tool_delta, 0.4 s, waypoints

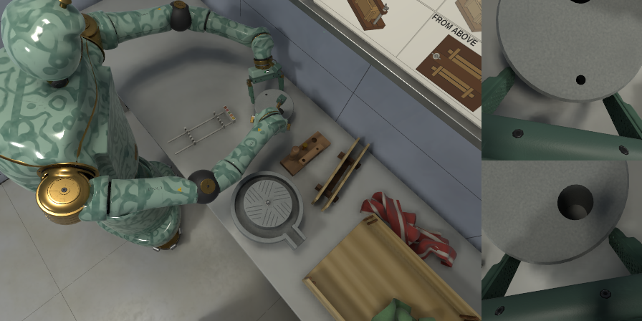R 128 935 554, 11 87 49, 97 0 -22, 110. L 120 933 679, 17 86 -48, -94 0 -34, 110. Base. Camera 982, 2 92 40, 100 -2 0

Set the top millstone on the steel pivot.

R516492495499505500495 L519512500498505502495 B500500500
